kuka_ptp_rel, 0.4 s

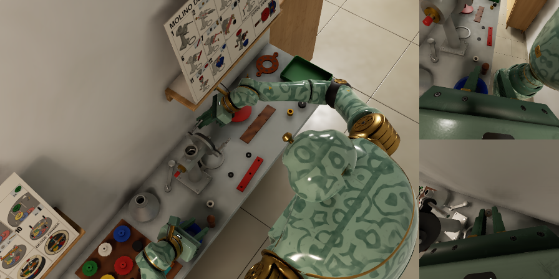R joints 52 39 -47 102 -137 59 -2, 600 -119 884, 53 58 -62, 58 -78 -24, 14. L joints 41 76 -43 129 -81 63 -75, 366 182 934, -1 -79 -61, -100 1 0, 39. Torso joints 268. Base. Camera -12 465 2315, 34 -34 -88, -79 -61 -7

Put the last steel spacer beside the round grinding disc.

R: PTP_REL {A1 -9.45, A2 0.71, A3 9.38, A4 2.89, A5 5.97, A6 -8.56, A7 7.80}
R: GRIP(0.3)
L: PTP_REL {A1 0.02, A2 -0.02, A3 -0.01, A4 0.02, A5 -0.04, A6 0.00, A7 0.05}
